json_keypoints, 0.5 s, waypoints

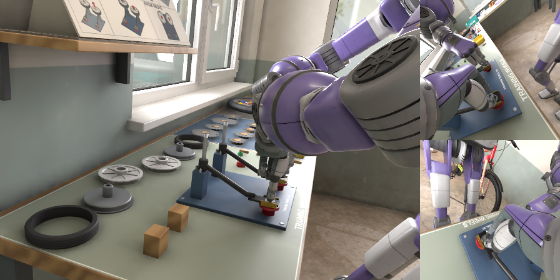R 296 -74 58, 0 -1 -100, -57 82 -1, 3, tips 14 33 124, 16 59 125, 7 44 68, -10 41 60. L 295 74 58, 0 1 -100, -8 100 1, 3, tips 15 -34 124, 16 -59 125, 7 -44 67, -10 -40 59. Base. Camera 231 756 349, 29 -92 -27, -94 -33 10
{"right": {"points": [296.2, -72.9, 177.7, 302.3, -83.8, 57.8, 289.3, -65.0, 57.6], "thumb": [13.7, 33.1, 123.6], "index": [15.9, 58.5, 125.2], "middle": [6.7, 43.6, 67.6], "ring": [-10.0, 40.6, 59.5]}, "left": {"points": [294.9, 72.9, 177.6, 294.5, 85.3, 57.6, 296.2, 62.5, 57.5], "thumb": [15.2, -33.8, 123.7], "index": [15.7, -59.2, 125.1], "middle": [6.5, -43.9, 67.3], "ring": [-9.8, -40.3, 59.2]}, "base": [0.0, 0.0, 0.000]}

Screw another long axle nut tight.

{"right": {"points": [295.8, -75.4, 177.5, 291.8, -85.4, 57.6, 299.5, -66.9, 57.5], "thumb": [19.8, 61.1, 111.6], "index": [21.6, 29.5, 110.3], "middle": [6.7, 44.7, 63.1], "ring": [-10.0, 42.5, 55.9]}, "left": {"points": [296.1, 72.2, 178.8, 304.4, 78.3, 58.8, 288.3, 66.4, 58.8], "thumb": [18.2, -62.4, 110.8], "index": [21.6, -30.3, 111.1], "middle": [6.5, -44.0, 63.7], "ring": [-9.8, -41.3, 57.2]}, "base": [0.1, 0.0, 0.000]}
